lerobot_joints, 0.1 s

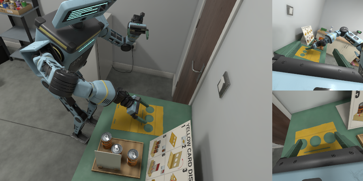R joints 139 32 -138 102 25 -32 -73, 663 -174 900, 76 22 -61, 25 -97 -4, 110. L joints 62 35 6 131 -85 70 -5, 443 177 1177, 41 -91 -7, -91 -41 6, 110. Torso joints 394. Base. Camera 789 -795 1723, -22 67 -71, 92 39 8
{"right_j1.pos": 138.7, "right_j2.pos": 32.3, "right_j3.pos": -137.9, "right_j4.pos": 101.7, "right_j5.pos": 25.1, "right_j6.pos": -32.1, "right_j7.pos": -73.2, "right_grip.pos": 100, "left_j1.pos": 61.6, "left_j2.pos": 34.9, "left_j3.pos": 6.4, "left_j4.pos": 131.0, "left_j5.pos": -84.6, "left_j6.pos": 70.4, "left_j7.pos": -5.4, "left_grip.pos": 100, "t1.pos": 394.5, "forward.pos": 0.0, "left.pos": 0.0, "turn_left.pos": 0.0}

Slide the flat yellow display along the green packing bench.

{"right_j1.pos": 139.9, "right_j2.pos": 31.2, "right_j3.pos": -140.1, "right_j4.pos": 101.3, "right_j5.pos": 24.8, "right_j6.pos": -31.8, "right_j7.pos": -72.7, "right_grip.pos": 100, "left_j1.pos": 61.8, "left_j2.pos": 34.9, "left_j3.pos": 6.4, "left_j4.pos": 131.0, "left_j5.pos": -84.6, "left_j6.pos": 70.4, "left_j7.pos": -5.3, "left_grip.pos": 100, "t1.pos": 393.8, "forward.pos": -0.1, "left.pos": 0.0, "turn_left.pos": 0.0}
